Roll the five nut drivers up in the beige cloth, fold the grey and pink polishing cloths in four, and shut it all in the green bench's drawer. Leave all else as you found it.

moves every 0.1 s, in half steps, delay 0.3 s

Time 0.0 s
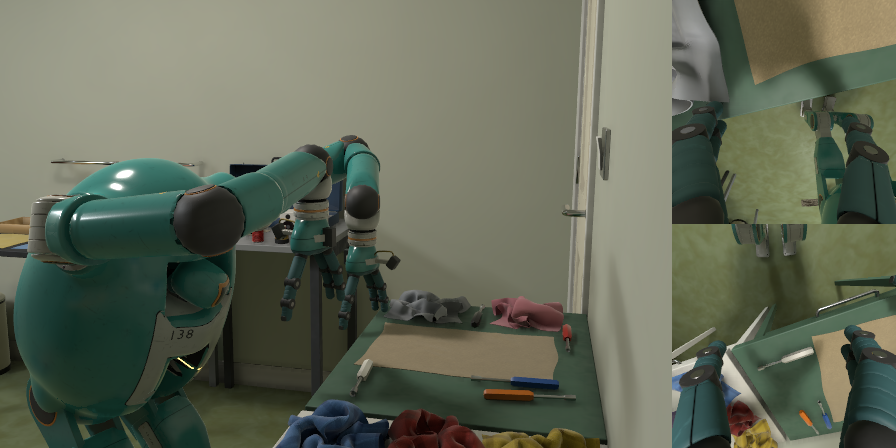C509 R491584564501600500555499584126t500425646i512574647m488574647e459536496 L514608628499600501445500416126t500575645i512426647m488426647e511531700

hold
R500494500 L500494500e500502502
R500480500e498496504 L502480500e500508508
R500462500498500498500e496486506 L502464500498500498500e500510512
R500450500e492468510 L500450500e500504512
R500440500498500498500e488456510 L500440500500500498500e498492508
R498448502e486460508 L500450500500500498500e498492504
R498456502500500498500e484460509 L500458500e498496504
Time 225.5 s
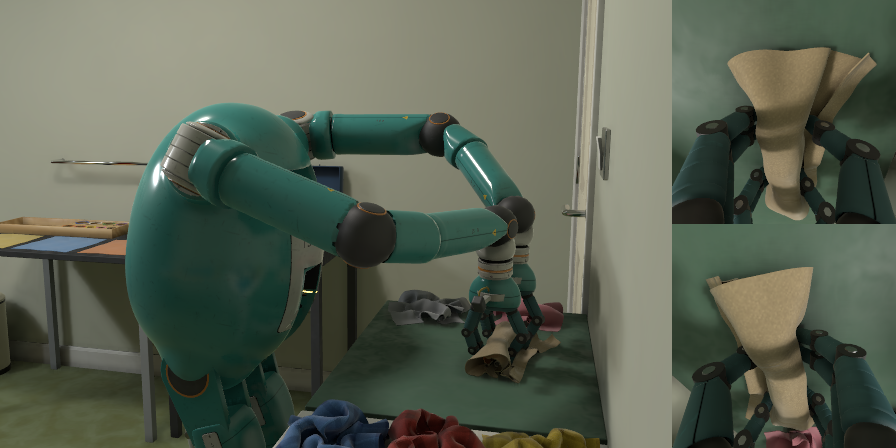C509 R571610569503600506414500551027t500474646i512518647m488518647e511545518 L582609590496600494587500450035t500530646i512479646m488477647e558517654

Rm500491497 Lm500510497
hold
hold
hold
hold
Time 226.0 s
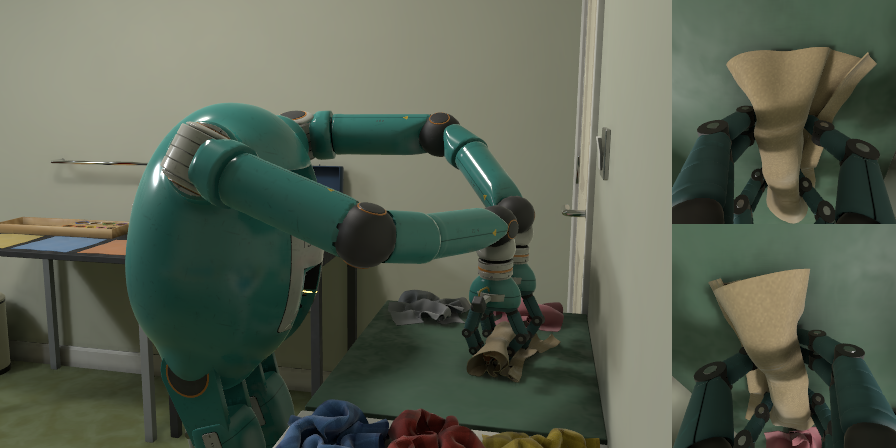C509 R571610569503600506414500551020t500478644i512515646m488516646e511545518 L582610590496600493587500450034t500530645i512479646m488477647e558517654

hold
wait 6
R500496500 L501496502
R500490500 L501490502
R499484498499500498500 L502484499
R499480498 L500480500
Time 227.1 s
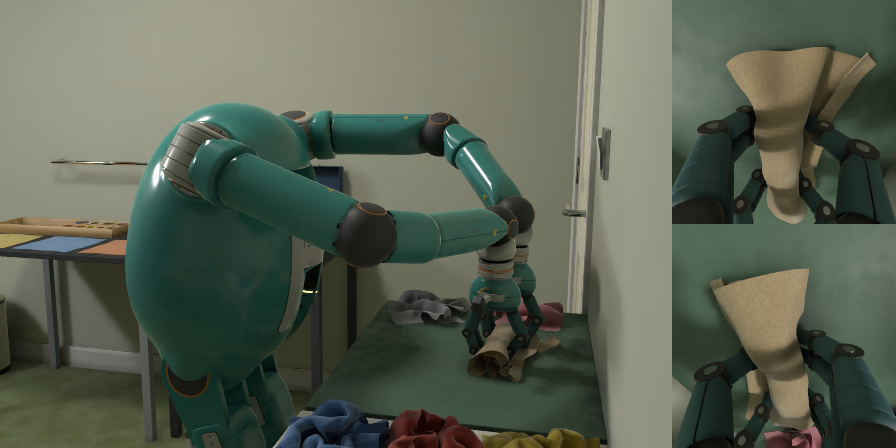C509 R571610570503600506414500551020t500478644i512515646m488516646e511545518 L582609590496600493586500450034t500530645i512480646m488477647e558517655

R497478499i500495499m500492498 L498478501t500490498i500505499m500511498
R495476498t500506499m500492498 L496476500i500504499m500511497
R490476497498498501500t500505499i500496499 L490476497t500493498i500504499
R486478497t500505499i500497499m500493498 L488478496t500494498i500504499m500509497
R483480496500498500500i500497499 L483480496500498500500t500494499i500504500m500508498
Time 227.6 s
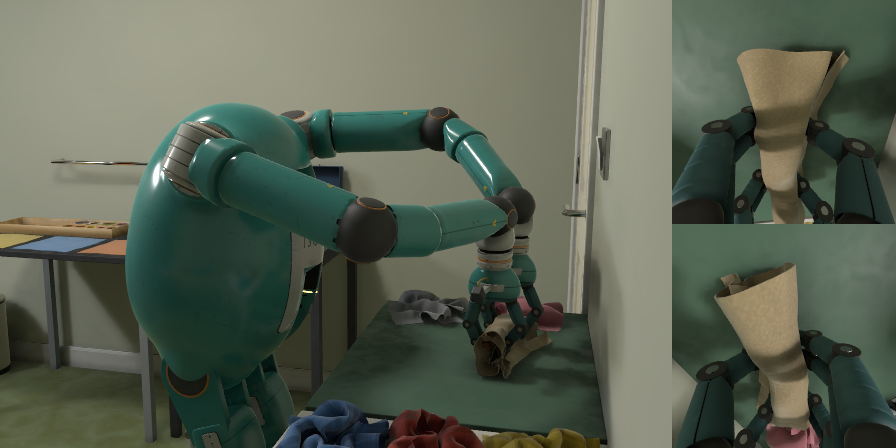C509 R570604569504600506414500551010t500483643i512509644m488512645e511543517 L582604590496600494587500450019t500520644i512486645m488482646e558513655

R483480494t500504499 L481480495
R481480495500498500500t500504499m500494498 L481480495500498500500m500508498
R481480495i500497500 L481482497t500495499i500504499m500509498
R483482494500498500500 L483482496501498502500t500494499m500510498
R483482494500498500500 L483480496i500505498m500510497
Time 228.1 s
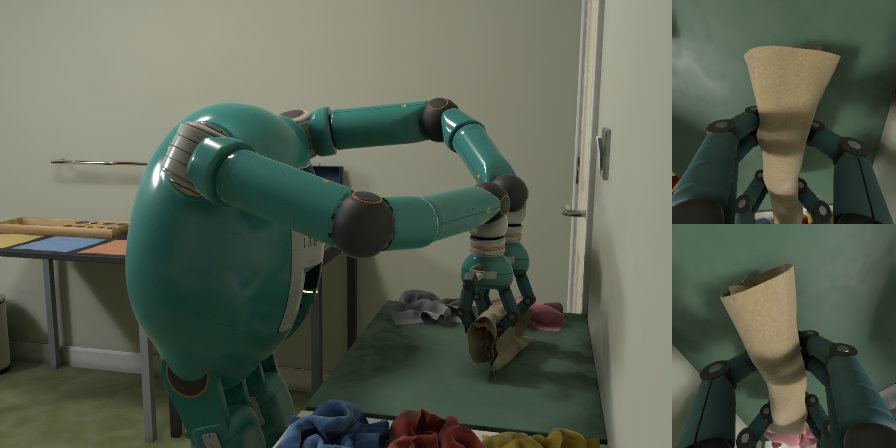C509 R566599568504600505413501549006t500486642i512507644m488510645e509540513 L577598588497600494587500451014t500517643i512489645m488484646e557508656

R485482495t500504499m500493498 L483482496500498500500t500494498m500510497
R486484497500498500500i500497499 L483486496500498500500t500494498i500505498m500510497
R489486498t500504499 L488488496
R492490497t500505499e496488491 L490490497m500509497
Le496490495
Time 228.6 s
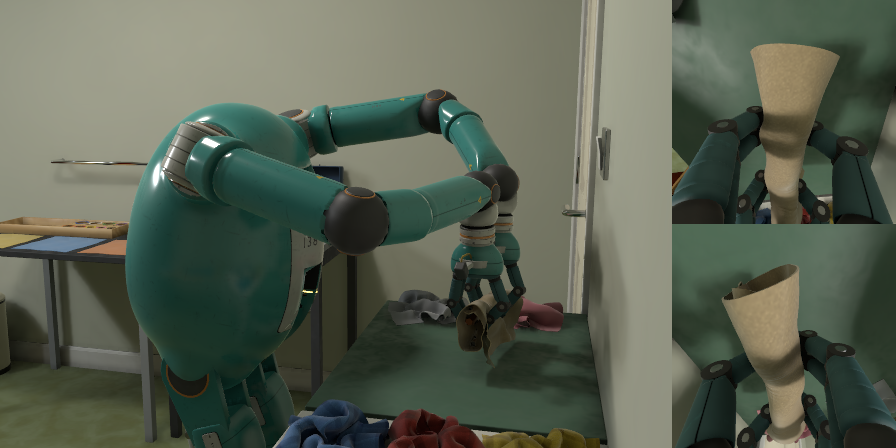C509 R561594567504600505412501548004t500486643i512506645m488509645e507538509 L573594587497600494588500452011t500516643i512490645m488486646e557504656

R498498501i500497499m500494498 Lm500509497
L500498500500498500500
Rm500493498
Rt500505499i500496499
hold
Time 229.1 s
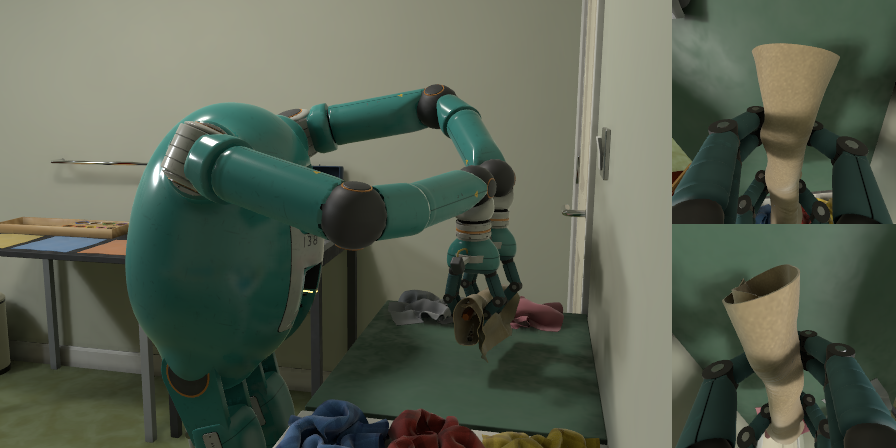C509 R560593566504600505412501547003t500487643i512506645m488509645e507536508 L571592587497600494588500453010t500516643i512490645m488487647e556502656

hold
Rt500506498i500496498m500492497
R495500498 L492500497
R487498494500498500500 L485498495
R482498492 L479498491500498500500
R477498490500498500500 L477498490
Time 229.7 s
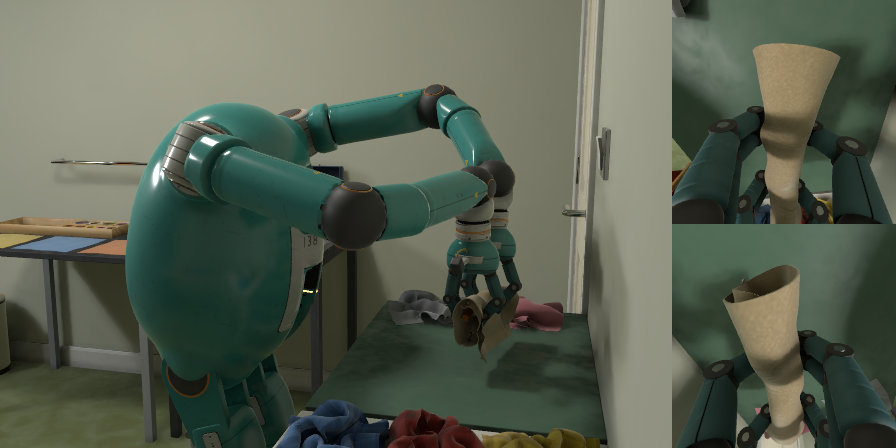C509 R560593566504600505412501547003t500486643i512505645m488508646e506536508 L571592587497600494588500453010t500516643i512490645m488487647e556502656

R475498491500496500500 L474498489501496502500
R474498489 L470498488
R470498488500498500500 L467498487500496500500t500494498
R466496485500496500500 L464496486
R464496484 L462496485500496500500
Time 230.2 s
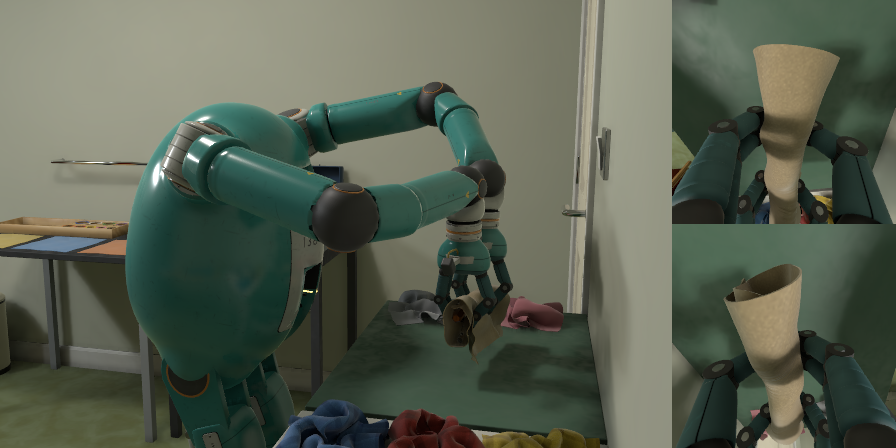C509 R555592564503600506411500545003t500486643i512505645m488508646e502536504 L565592585496600494589500455010t500516643i512490645m488487647e555500654

R461498483500496500500 L457496484
R459498482500494500500 L455496483500496500500
R457496483500494500500 L455496483500494500500
R457496483500496500500 L454496481
R459496482500496500500 L454496481501496502500
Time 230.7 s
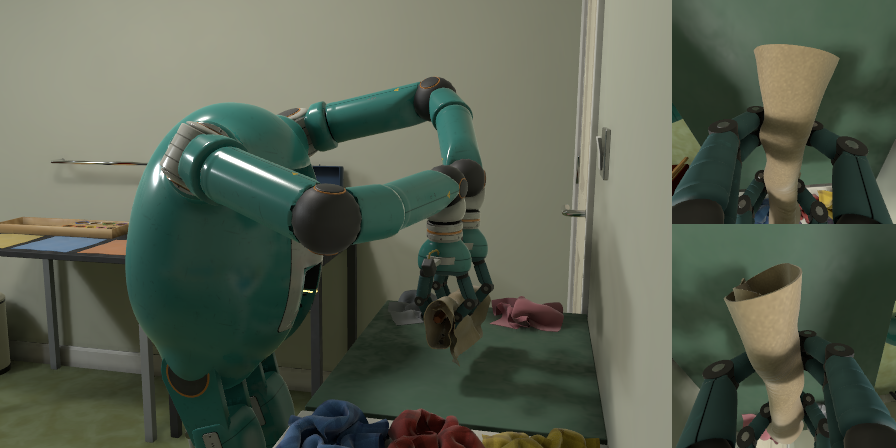C509 R545592559503600506409500542003t500486643i512505645m488508646e495536497 L555591581497600494590500457010t500516643i512490645m488487647e553497649

R456498481501494502500 L454496481501494502500
R455498483 L453498484500494500500
R456498485500496500500 L454498486500496500500
R456500487500494500500 L453498489500496500500
R456500487498494501500 L453500489500494500500
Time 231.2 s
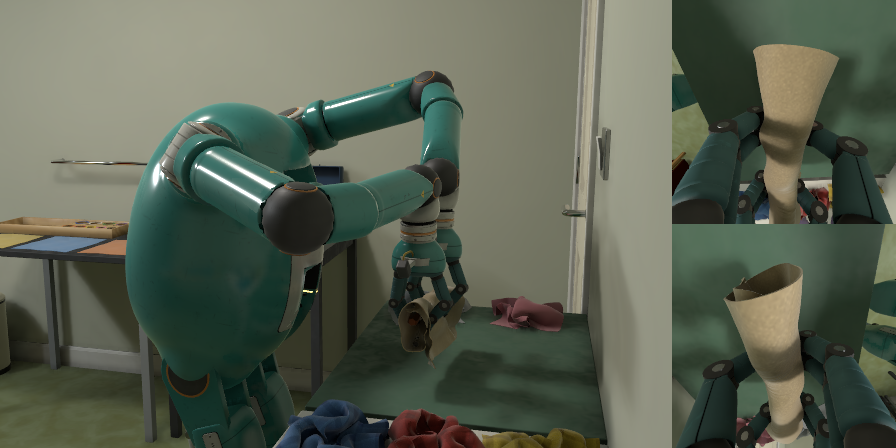C509 R533591554503600507407500538003t500486643i512505645m488508646e485534490 L542590576497600494592500462010t500516643i512490645m488487647e550494643

R454500488498494501500 L453500489500494500500
R454502488500494500500 L453500488501494502500
R454502488500496500500 L453500489501494502500
R454500488500496500500 L453500489500494500500
R454500488500494500500 L453502490500496500500
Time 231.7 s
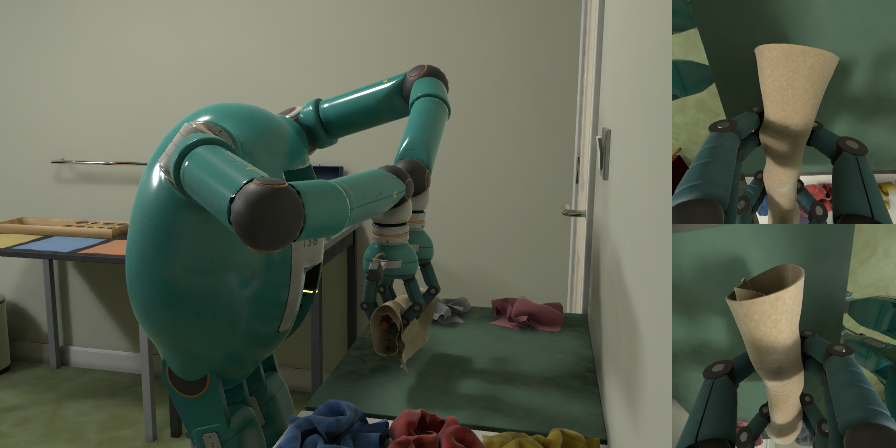C509 R521591550503600507406500533003t500486643i512505645m488508646e476531484 L530590572498600494594500466010t500516643i512490645m488487647e546491636

R456502487500494500500 L453502490498496501500
R463504487500494500500 L457502489500494500500
R482512488 L472508489
R502522489 L492516490
R520528490 L513526490499498503500
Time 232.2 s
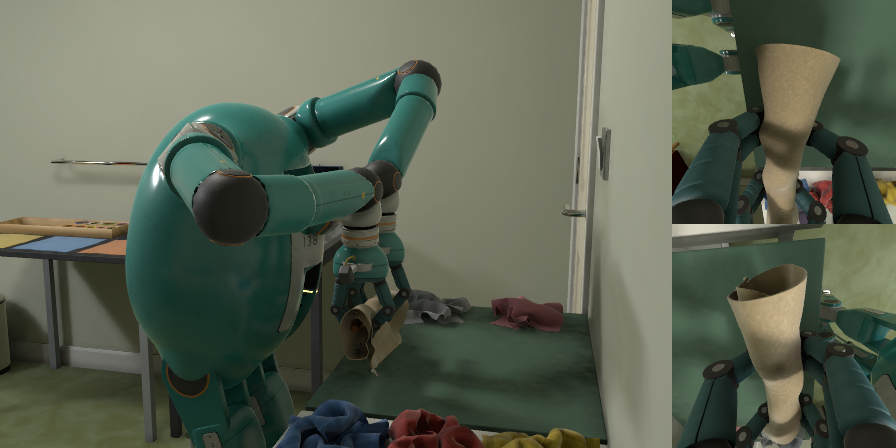C509 R509591547502600507404500529003t500486643i512505645m488508646e465528480 L517590569498600493595500470010t500516643i512490645m488486647e541490629

R531530492t500506498 L528530489
R535528491i500496499 L534530489
R535524491 L534524489
R533520491 L534522489
R531518492 L532520489
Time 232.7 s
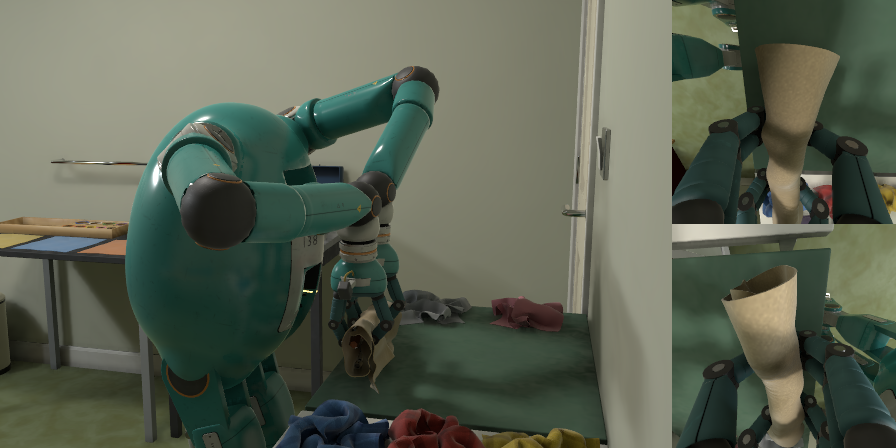C509 R512598544502600507404500528002t500487643i512505645m488508646e466532481 L518597567498600494596501472010t500516643i512490645m488487647e542496627

R529516493 L531518490
R528514494 L527516492
R524512495 L523512493
R519512495 L521512494
R517510495 L519510495
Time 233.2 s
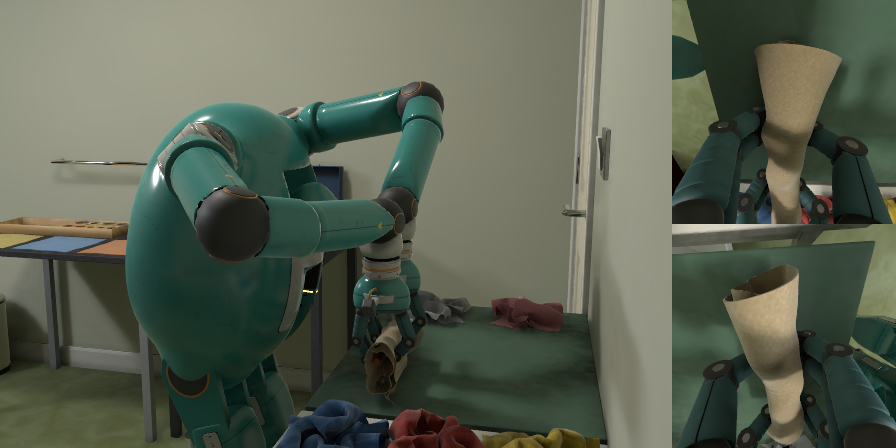C509 R521603542502600507404500528002t500487643i512505645m488508646e469535483 L527602564497600494596501472010t500516643i512490645m488487647e544502627

R514508497 L515508494t500494498
R508504499 L509504496i500505499
hold
L500500500
hold
